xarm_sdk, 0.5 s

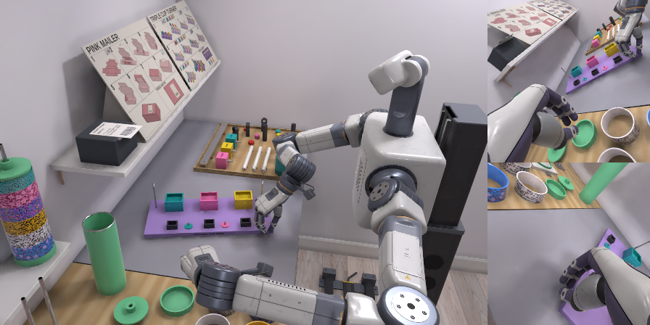R 388 67 45, 0 0 -100, 87 50 0, 4, tips 15 37 124, 24 56 125, 6 56 125, -10 40 66, -21 39 60. L 489 424 171, 17 -29 -94, -47 81 -34, 5, tips 15 -37 124, 24 -57 125, 6 -56 126, -10 -40 66, -22 -39 60. Base. Camera 290 1060 861, 15 -85 -50, -98 -18 1
right.set_servo_cartesian([387.7, 67.0, 45.0, 179.8, 0.0, 120.0])
right.set_gripper_position(35)
right.move_thumb(15.4, 37.3, 124.3)
right.move_index(23.5, 56.3, 125.5)
right.move_middle(6.5, 56.2, 125.2)
right.move_ring(-9.7, 40.1, 66.3)
right.move_little(-21.4, 39.1, 59.7)
left.set_servo_cartesian([489.2, 424.4, 171.3, -160.1, 0.1, -150.0])
left.set_gripper_position(41)
left.move_thumb(14.7, -36.8, 124.2)
left.move_index(23.7, -56.7, 125.4)
left.move_middle(6.4, -56.1, 125.7)
left.move_ring(-9.7, -40.5, 66.2)
left.move_little(-21.6, -39.2, 59.9)
base.move(0.0, 0.0, 0.0)

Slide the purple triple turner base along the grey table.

right.set_servo_cartesian([391.1, 64.4, 25.4, 179.5, 0.4, 120.0])
right.set_gripper_position(32)
right.move_thumb(15.5, 37.3, 124.3)
right.move_index(23.6, 56.6, 125.6)
right.move_middle(6.4, 56.4, 124.8)
right.move_ring(-9.8, 39.5, 66.3)
right.move_little(-21.0, 39.1, 59.1)
left.set_servo_cartesian([489.7, 423.9, 172.1, -160.1, 0.1, -150.0])
left.move_thumb(14.6, -36.8, 124.2)
left.move_index(23.7, -56.8, 125.4)
left.move_middle(5.9, -56.3, 125.5)
left.move_ring(-9.7, -40.8, 66.3)
left.move_little(-21.4, -39.3, 60.0)
